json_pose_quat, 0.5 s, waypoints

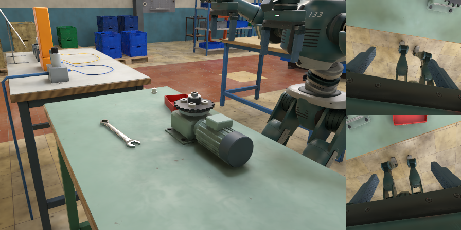R 404 -104 288, 0 0 -100, 0 -100 0, 110. L 417 206 268, 0 0 -100, 0 -100 0, 110. Base. Camera 1044 835 405, -39 -84 -37, -91 42 1
{"right": {"position": [0.404, -0.104, 0.288], "rotation": [0.000, -1.000, 0.001, 0.000], "gripper": 0.110}, "left": {"position": [0.417, 0.206, 0.268], "rotation": [0.000, 1.000, 0.000, 0.000], "gripper": 0.110}, "base": [0.000, 0.000, 0.000]}

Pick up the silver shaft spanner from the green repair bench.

{"base": [0.038, 0.019, 0.015]}
